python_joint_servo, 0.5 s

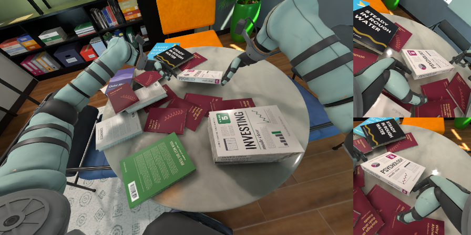R joints 97 23 -33 61 105 -110 94, 659 44 825, -52 47 -71, 84 13 -53, 42, tips 13 3 104, 10 78 104, 5 37 63. L joints 69 70 -31 78 140 -81 70, 651 238 823, -32 -85 -41, -85 6 53, 42, tips 13 -3 104, 10 -78 104, 5 -37 62. Torso joints 69. Base. Head 23 34. Camera 287 27 1136, 48 32 -82, 35 -92 -16
right.servo_j([1.691, 0.393, -0.578, 1.059, 1.840, -1.924, 1.635])
right.gripper.move(0.042)
right.move_thumb(0.013, 0.003, 0.104)
right.move_index(0.010, 0.078, 0.104)
right.move_middle(0.005, 0.037, 0.063)
left.servo_j([1.198, 1.218, -0.543, 1.368, 2.437, -1.421, 1.219])
left.gripper.move(0.042)
left.move_thumb(0.013, -0.003, 0.104)
left.move_index(0.010, -0.078, 0.104)
left.move_middle(0.005, -0.037, 0.062)
torso.move(0.069)
base.move(0.000, 0.000, 0.000)
head.move(0.395, 0.590)

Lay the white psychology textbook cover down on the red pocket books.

right.servo_j([1.920, 0.424, -0.570, 0.973, 2.066, -2.098, 1.774])
right.gripper.move(0.040)
right.move_index(0.018, 0.073, 0.106)
left.servo_j([1.417, 1.303, -0.557, 1.368, 2.590, -1.602, 1.430])
left.gripper.move(0.039)
left.move_thumb(0.014, -0.003, 0.104)
left.move_index(0.017, -0.071, 0.106)
